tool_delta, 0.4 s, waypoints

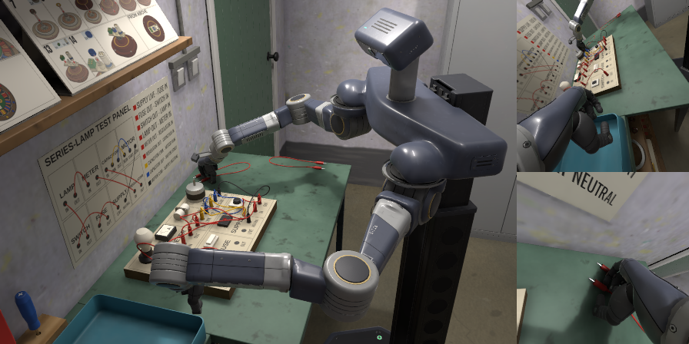R -237 879 1479, 0 100 0, -60 0 80, 10, tips 18 29 106, 18 65 107, 6 43 74, -10 41 66, -22 39 60. L -163 715 695, 0 100 0, 4 0 -100, 10, tips 18 -30 106, 18 -65 108, 6 -44 75, -10 -40 66, -21 -39 59. Base. Camera 874, -2 50 87, 100 5 0

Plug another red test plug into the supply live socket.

R500499501500500500495t500504500i501496501m500500500r500500500l500500500 L500500500500500500501t500500500i500500500m500501501r500500500l500500500 B500500500
